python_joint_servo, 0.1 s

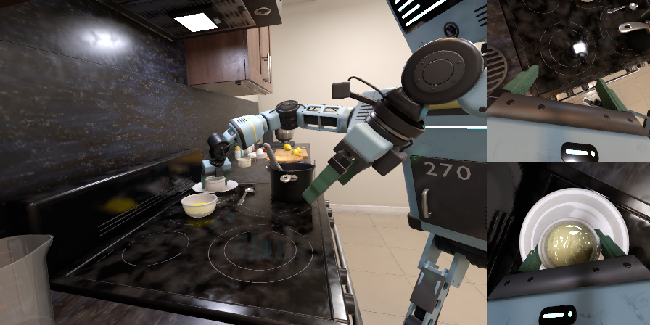R joints -36 111 33 66 -97 69 94, 455 -742 25, -4 -46 -89, -99 10 0, 90. L joints 103 17 -62 95 -97 75 -1, 515 -71 184, 15 -63 -76, -97 -25 1, 110. Torso joints 437. Camera 831 193 304, -48 -86 -19, -86 50 -5
right.servo_j([-0.627, 1.946, 0.568, 1.147, -1.685, 1.199, 1.639])
right.gripper.move(0.090)
left.servo_j([1.799, 0.288, -1.083, 1.657, -1.692, 1.308, -0.020])
left.gripper.move(0.110)
torso.move(0.437)

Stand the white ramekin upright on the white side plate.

right.servo_j([-0.636, 1.947, 0.567, 1.143, -1.681, 1.190, 1.640])
right.gripper.move(0.107)
